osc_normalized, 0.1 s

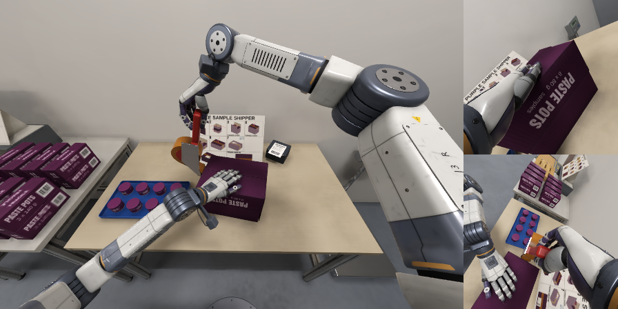R 546 105 427, -13 -8 -99, 19 98 -11, 19, tips 15 36 124, 22 69 125, 5 73 125, -12 63 121, -28 65 110. L 474 27 143, 27 -24 -93, -71 60 -36, 29, tips 56 -104 74, 27 -143 97, 4 -153 102, -18 -145 98, -40 -123 85. Base. Head 0 43. Camera 131 2 688, 73 0 -68, 0 -100 0

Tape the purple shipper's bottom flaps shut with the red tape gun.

[-0.014, -0.078, -0.002, 0.077, -0.016, 0.004, 0.91, 0.000, 0.000, 0.000, 0.000, 0.000, 0.000, 0.000, 0.000, 0.000, 0.000, 0.000, 0.000, 0.000, 0.000, 0.000, 0.000, 0.000, 0.000, 0.000, 0.000, 0.000, 0.69, 0.000, 0.000, 0.000, 0.000, 0.000, 0.000, 0.000, 0.000, 0.000, 0.000, 0.000, 0.000, 0.000, 0.000, 0.000, 0.000, 0.000, 0.000, 0.000, 0.000]
